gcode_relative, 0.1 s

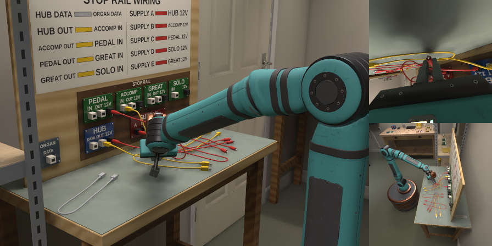R 657 -287 896, 51 -63 -59, 77 63 0, 11. Base. Camera -80 788 1374, 49 -83 -27, -86 -51 1

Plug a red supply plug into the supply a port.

G91 G1 X-7.2 Y10.4 Z-0.1 A1.8 B1.3 C-3.2 S0.0
